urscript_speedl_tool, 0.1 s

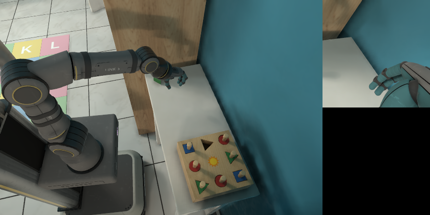R 36 613 506, 0 100 1, 90 -1 43, 32, tips 13 17 104, 20 62 105, 6 62 105. Base. Camera 725, -2 84 55, 100 3 0

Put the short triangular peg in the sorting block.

speedl(in_tool([0.245, -0.008, 0.029, 0.00, -0.02, -0.26]), a=5)
rq_move(153)
set_thumb([0.000, 0.000, 0.000])
set_index([0.000, 0.000, 0.000])
set_middle([0.000, 0.000, 0.000])
set_base([0.000, 0.000, 0.00])
